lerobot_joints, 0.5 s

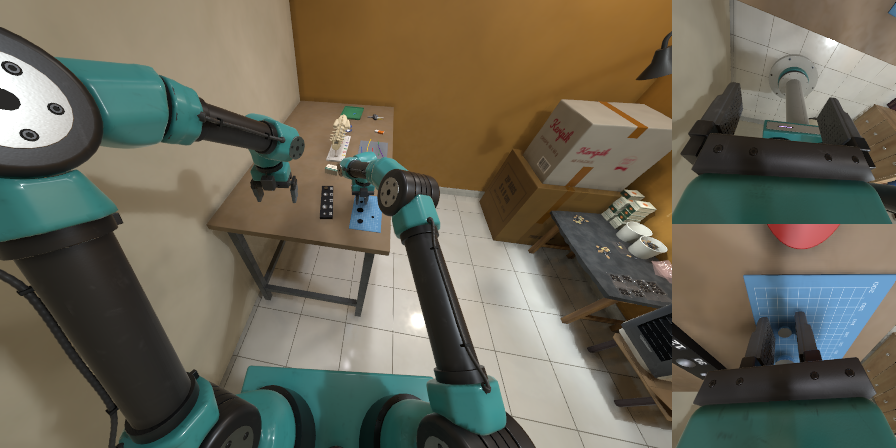R joints -14 72 54 -22 62 23, 809 -71 17, -1 0 -100, 5 -100 0, 28. L joints -16 22 111 -23 56 31, 550 206 257, 0 0 -100, 0 -100 0, 94. Camera 49 4 699, 67 3 -74, 5 -100 0
{"right_j1.pos": -14.0, "right_j2.pos": 71.6, "right_j3.pos": 53.7, "right_j4.pos": -22.2, "right_j5.pos": 61.9, "right_j6.pos": 22.8, "right_grip.pos": 30, "left_j1.pos": -16.0, "left_j2.pos": 21.8, "left_j3.pos": 110.5, "left_j4.pos": -23.4, "left_j5.pos": 55.7, "left_j6.pos": 30.7, "left_grip.pos": 100}

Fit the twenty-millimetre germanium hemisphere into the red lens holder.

{"right_j1.pos": -15.1, "right_j2.pos": 70.7, "right_j3.pos": 52.9, "right_j4.pos": -22.2, "right_j5.pos": 62.7, "right_j6.pos": 23.4, "right_grip.pos": 30, "left_j1.pos": -16.0, "left_j2.pos": 21.9, "left_j3.pos": 110.5, "left_j4.pos": -23.4, "left_j5.pos": 55.7, "left_j6.pos": 30.7, "left_grip.pos": 100}
